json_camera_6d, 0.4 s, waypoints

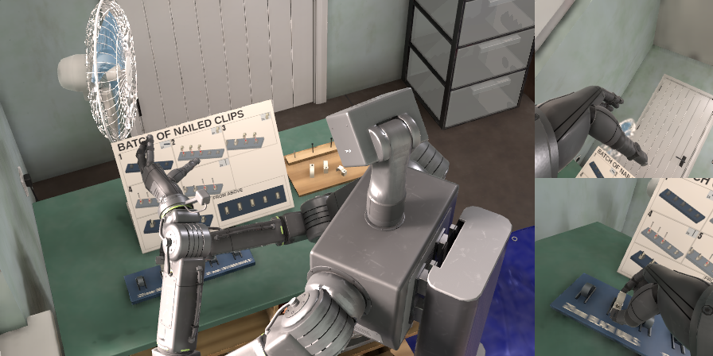R -252 220 1882, -30 74 60, -34 -67 66, 18, tips 12 18 104, 12 60 105, 5 38 53, -9 36 47, -19 36 43. L -183 -51 1481, 25 -67 70, 91 42 7, 81, tips 13 10 103, 18 -89 104, 3 -89 105, -11 -90 102, -24 -88 86. Base. Camera 1550, -4 -69 -72
{"right": {"position": [-0.252, 0.220, 1.882], "rotation": [-0.894, 0.008, -0.449, -0.337, -0.671, 0.660], "gripper": 0.018, "thumb": [0.012, 0.018, 0.104], "index": [0.012, 0.060, 0.105], "middle": [0.005, 0.038, 0.053], "ring": [-0.009, 0.036, 0.047], "little": [-0.019, 0.036, 0.043]}, "left": {"position": [-0.183, -0.051, 1.481], "rotation": [0.339, -0.613, -0.713, 0.907, 0.415, 0.074], "gripper": 0.081, "thumb": [0.013, 0.010, 0.103], "index": [0.018, -0.089, 0.104], "middle": [0.003, -0.089, 0.105], "ring": [-0.011, -0.090, 0.102], "little": [-0.024, -0.088, 0.086]}, "base": [0.000, 0.000, 0.000]}

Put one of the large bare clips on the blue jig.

{"right": {"position": [-0.252, 0.225, 1.890], "rotation": [-0.897, 0.010, -0.441, -0.334, -0.669, 0.664], "gripper": 0.003, "thumb": [0.013, 0.030, 0.102], "index": [0.013, 0.048, 0.103], "middle": [0.005, 0.038, 0.053], "ring": [-0.009, 0.036, 0.047], "little": [-0.018, 0.035, 0.043]}, "left": {"position": [-0.184, -0.051, 1.481], "rotation": [0.340, -0.613, -0.713, 0.906, 0.416, 0.075], "gripper": 0.081, "thumb": [0.013, 0.010, 0.103], "index": [0.018, -0.089, 0.104], "middle": [0.003, -0.089, 0.105], "ring": [-0.011, -0.090, 0.102], "little": [-0.024, -0.088, 0.086]}, "base": [0.000, 0.000, 0.000]}
